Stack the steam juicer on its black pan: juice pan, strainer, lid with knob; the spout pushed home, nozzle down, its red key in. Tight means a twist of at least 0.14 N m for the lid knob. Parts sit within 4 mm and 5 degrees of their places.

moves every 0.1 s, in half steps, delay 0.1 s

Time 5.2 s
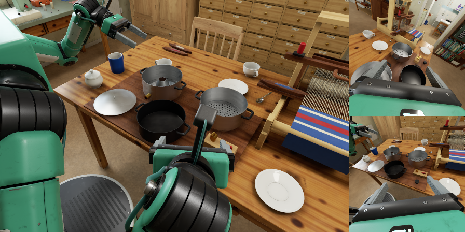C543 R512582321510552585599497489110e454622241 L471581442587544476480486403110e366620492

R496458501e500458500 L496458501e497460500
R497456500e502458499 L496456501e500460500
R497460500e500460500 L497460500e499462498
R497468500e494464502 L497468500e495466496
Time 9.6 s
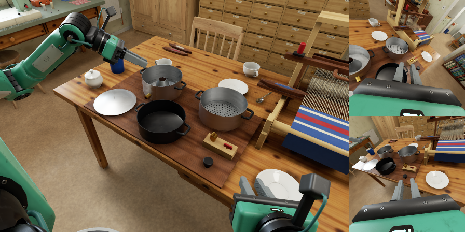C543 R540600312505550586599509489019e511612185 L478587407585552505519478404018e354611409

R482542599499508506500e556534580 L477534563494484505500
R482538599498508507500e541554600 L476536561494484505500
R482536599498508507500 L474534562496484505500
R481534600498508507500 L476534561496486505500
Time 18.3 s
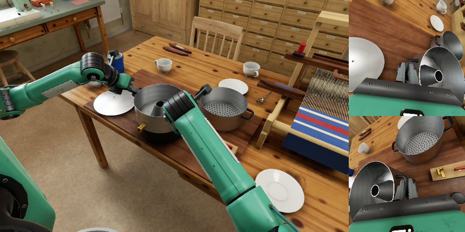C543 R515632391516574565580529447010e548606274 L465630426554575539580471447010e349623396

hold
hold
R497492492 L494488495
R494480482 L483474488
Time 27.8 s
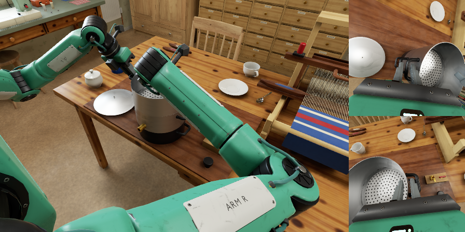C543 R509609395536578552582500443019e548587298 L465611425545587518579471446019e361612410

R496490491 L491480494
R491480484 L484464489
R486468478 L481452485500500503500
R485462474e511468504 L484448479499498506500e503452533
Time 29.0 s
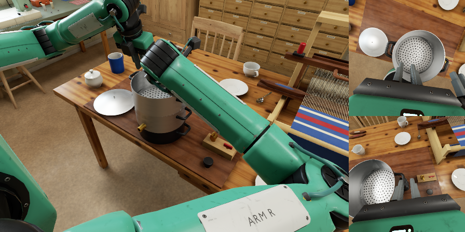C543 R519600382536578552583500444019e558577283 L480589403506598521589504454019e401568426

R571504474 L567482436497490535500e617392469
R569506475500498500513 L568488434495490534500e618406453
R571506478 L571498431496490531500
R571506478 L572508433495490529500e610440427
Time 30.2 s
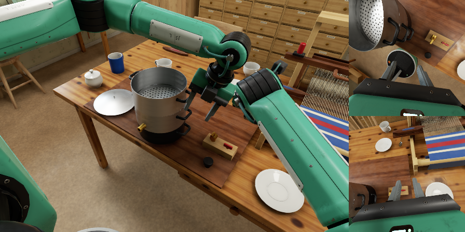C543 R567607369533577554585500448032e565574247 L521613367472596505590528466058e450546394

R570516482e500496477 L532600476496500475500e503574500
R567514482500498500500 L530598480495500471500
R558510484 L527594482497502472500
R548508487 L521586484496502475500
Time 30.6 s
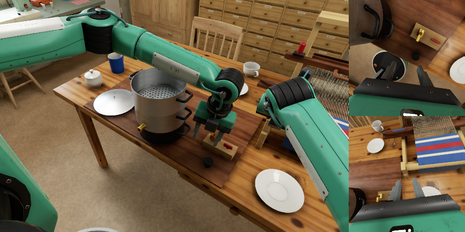C543 R582611365532578553586500449032e565573242 L529635362490599502593510465058e449560394

R536504491 L514564489495500484500
R521500494500498500500 L506540495497500492500
R509498496 L500518497499500496500
L498504497
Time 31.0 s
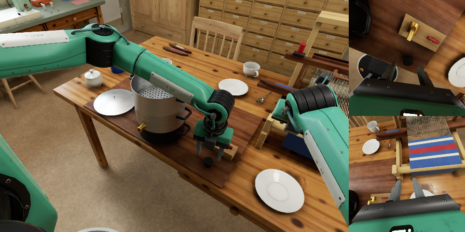C543 R589612363531579554586500450032e565573241 L532648360499600500593500464058e449566394

hold
R496496501
hold
hold
L498516501
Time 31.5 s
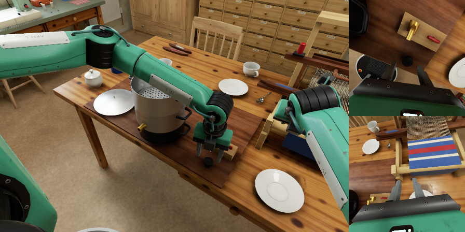C543 R589612363531579554586500450032e565573241 L532649360500600500594500465058e449566394

L501536502500498500500
L500546500
L498542501
L497530500
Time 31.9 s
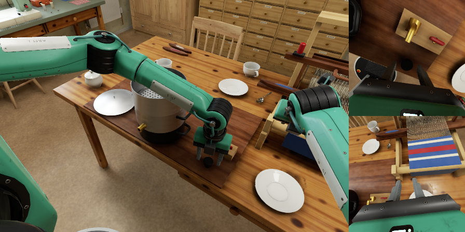C543 R589612363531579554586500450032e565573241 L532657360500600500594500465058e449572391

L497516500
hold
hold
L497496500502500499460
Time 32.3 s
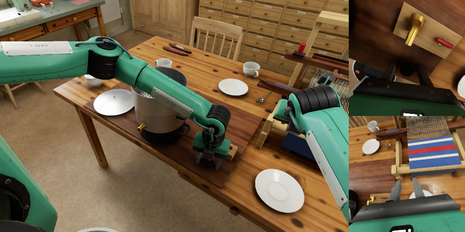C543 R589612363531579554586500450032e565573241 L532660360500600500594500465058e449573391

L497498500502500499460
L497498500500500500460
L497498500500500500490
L497498500500500500490
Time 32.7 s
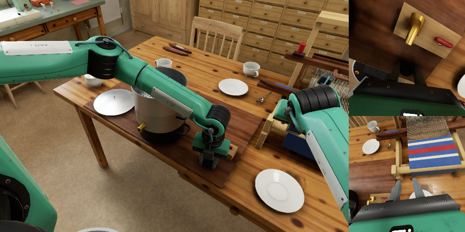C543 R589612363531579554586500450032e565573241 L532660360500600500594500465033e450573391

L497498500500500500490
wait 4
L497478500
L496456498500498500500
L488430494502492499500
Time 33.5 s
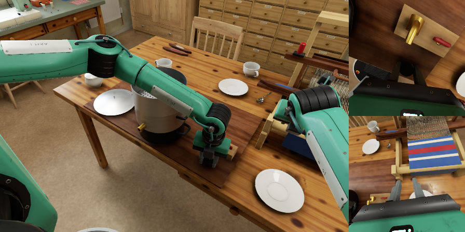C543 R589612363531579554586500450032e565573241 L532656360500600500594500466033e449571392

L477412490502486499500
L464406489503484500500
L452408486503482500500
L439412489503482498500
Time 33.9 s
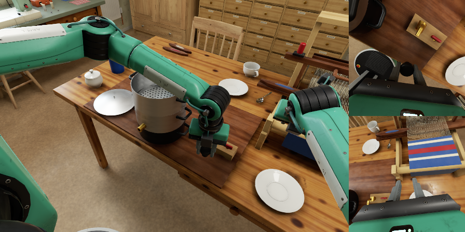C543 R589612363531579554586500450032e565573241 L525636357501600502597499477033e445558400

L430420493503482498500
L420426498502482499500
L412434504503482500500
L410444510502482499500
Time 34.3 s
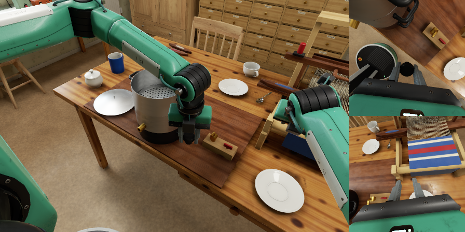C543 R589612363531579554586500450032e565573241 L509620357503600505600498491033e434547410

L406452516500482500500
L403460524500482500500
L402466529500482500500e420474543
L399472536500482500500e411478542
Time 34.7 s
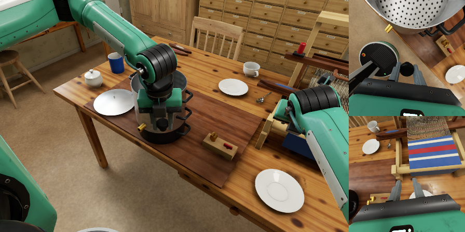C543 R589612363531579554586500450032e565572241 L489611362504600506600496504033e418540420

L400480541499482498500e403484538
L402490547499482498500
L404496553500480500500
L409502559498480501500
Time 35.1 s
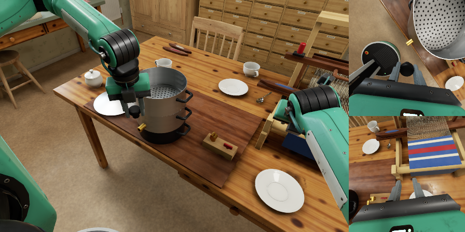C543 R589612363531579554586500450032e565572241 L468609372504600506598495518033e395538428

L414508562497480500500
L420514566497480500500e383510511
L423518571498482501500
L430524573498482501500
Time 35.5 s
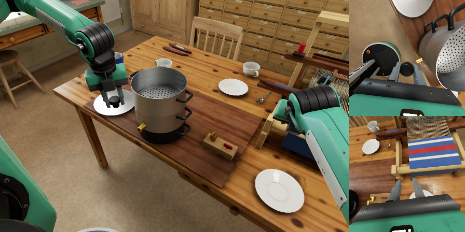C543 R589612363531579554586500450032e565573241 L451612387504600504594495533033e369540431

L435530577497480500500
L443534581497478500500
L450538583498478501500e425516487
L458542584498480501500e448512487
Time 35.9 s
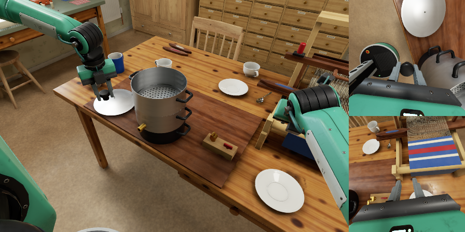C543 R589612363531579554586500450032e565573241 L439619405503600502588496547033e349545429

L465546587498480501500
L472548586498480501500
L480552586501478502500
L487554585501478502500
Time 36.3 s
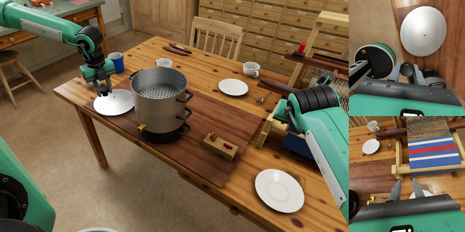C543 R589612363531579554586500450032e565573241 L433630424502600501579498561033e342549427

L493554583498478501500
L498552580498478501500
L498548574500480503500
L498536554501484502500
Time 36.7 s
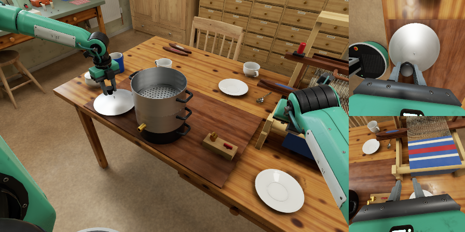C543 R589612363531579554586500450032e565572241 L432642442500600500569500573033e345554428

L498522534500488500500e519504505
L498508514
hold
L499498498
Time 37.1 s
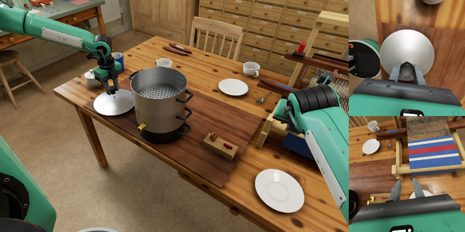C543 R589612363531579554586500450032e565573241 L432646447500600500565501576033e347555428

hold
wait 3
L500498497
hold
hold
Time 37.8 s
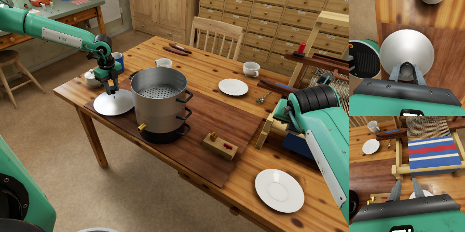C543 R589612363531579554586500450032e565573241 L432646447500600500565501576033e347555428

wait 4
L500506497
L502512496
L500514497
L499512498
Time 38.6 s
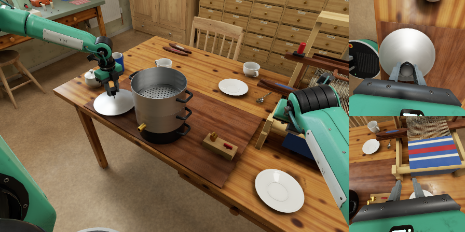C543 R589612363531579554586500450032e565573241 L432648447500600500565501576033e348556428

L499510498
L499508498
L499510498
L499510498
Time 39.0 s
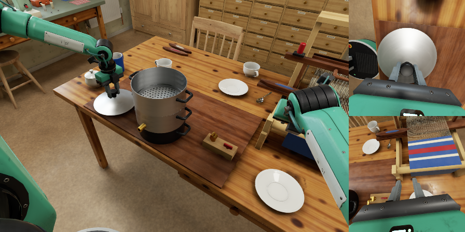C543 R589612363531579554586500450032e565573241 L432651447500600500565501576033e349557428

L499512498
L499510498502508499500
L498506497500546500500
L499506498500588500500
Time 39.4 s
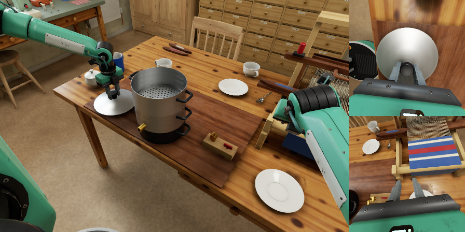C543 R589612363531579554586500450032e565573241 L432652447500600500575500566033e349558428

L499506498499608498500e510496503
L499504498499610498500
L499504498499610498500
L499504498499612498500
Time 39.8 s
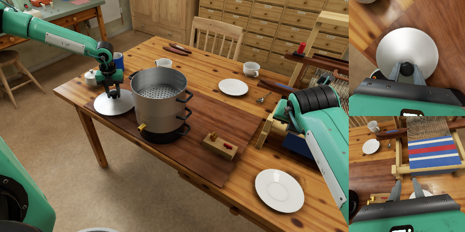C543 R589612363531579554586500450032e565573241 L432652447499600500600501491033e350557429

L499504498499612498500e510498503
L500504497499612498500
L500504497499612498500
L500504497498612497500
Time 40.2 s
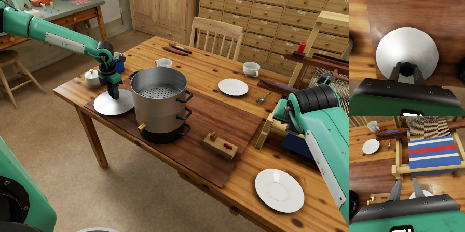C543 R589612363531579554586500450032e565573241 L432652447499600501560501420033e350556429

L500504497496612498500e506500501
L500504497496614498500
L499504496496614498500
L496504495496612498500e510498503
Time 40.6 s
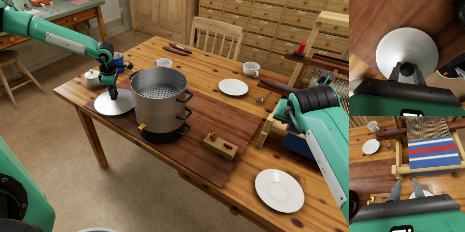C543 R589612363531579553586500450032e565572241 L432652447500600501480501402033e350556429

L496504495496610501500
L496504495496610501500
L496504495496612501500
L496504495497612502500e512498503
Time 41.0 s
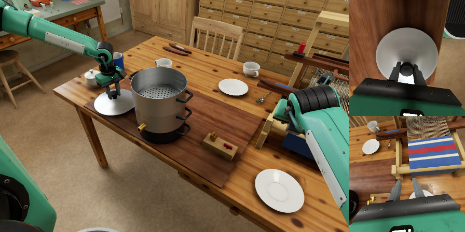C543 R589612363531579554586500450032e565573241 L432652447501600501414501449033e350555429

L496504495497612502500
L496504495498612501500
L496504495498612501500
L496504495500612503500e515498504
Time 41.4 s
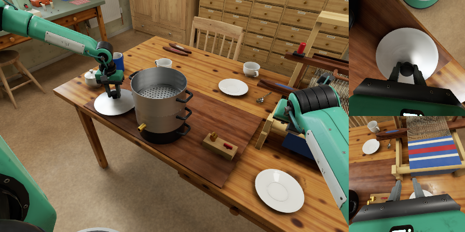C543 R589612363531579554586500450032e565573241 L432652447501600500404501529033e350555429

L496504495498612501500
L496504495498604501500
L496504495500566503500
hold
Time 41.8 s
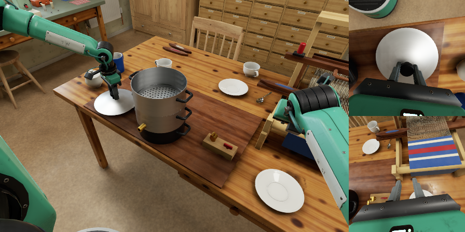C543 R589612363531579554586500450032e565573241 L432652447500600500445500584033e351554429

hold
hold
L495500496500500500529
L495498496500492500500
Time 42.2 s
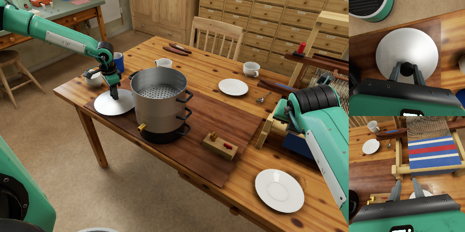C543 R589612363531579554586500450032e565573241 L432652447500600500447500584048e351554429

L499496498501454502500
L500496497501412502500e512498503
L499498498501394502500
L499498498501390502500
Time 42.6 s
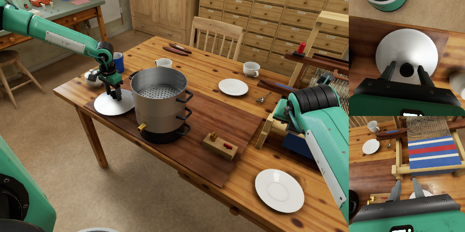C543 R589612363531579554586500450032e565573241 L432652447500600500410500544062e351554429

L497498500500390500500
L497498500500388500500e503502500
L499498498500390500500
L500498497501390502500
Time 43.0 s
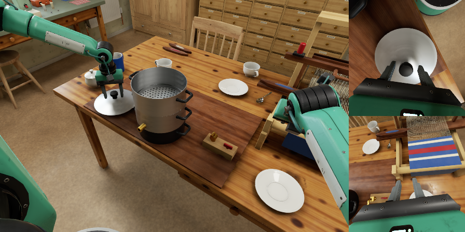C543 R589612363531579554586500450032e565572241 L432652447500600500407500464062e351555429

L499498498501388502500
L500498500503388500500e503502500
L499498498503390500500
L499498498500390500500e503500500
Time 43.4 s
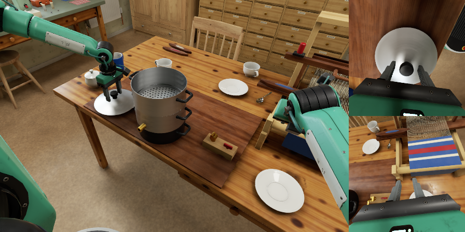C543 R589612363531579554586500450032e565572241 L432652447499600500465500406062e350555429

L499500498500390500500
L499498498501390502500
L499498498501390502500
L499498498503388500500e507500502
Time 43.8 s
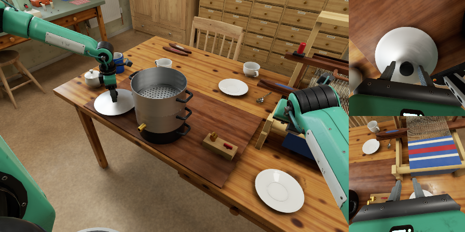C543 R589612363531579553586500450032e565572241 L432652447499600500546500411062e350556429

L499498498503390500500
L500496500500390500500
L499498498500390500500
L498500497501390502500e506504501
